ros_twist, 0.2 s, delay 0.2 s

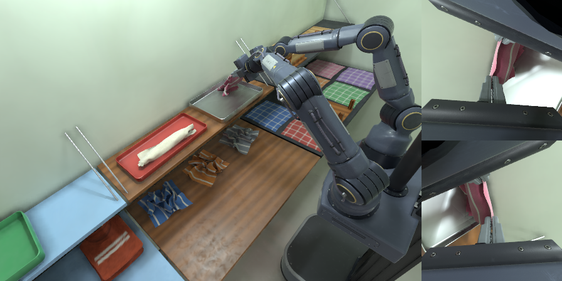R 715 -74 470, 81 11 -58, 59 -13 80, 2. L 713 11 471, 81 -9 -57, -58 -15 -80, 2. Base. Camera 45 778 1013, 56 -47 -69, -71 -70 -10

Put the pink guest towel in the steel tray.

right_twist: {linear: {x: -0.043, y: -0.002, z: -0.003}, angular: {x: 0.01, y: -0.02, z: 0.00}}
right_gripper: {position: 0.000}
left_twist: {linear: {x: -0.042, y: -0.001, z: -0.010}, angular: {x: 0.00, y: 0.00, z: 0.00}}
left_gripper: {position: 0.000}
cmd_vel: {linear: {x: 0.000, y: 0.000}, angular: {z: 0.00}}
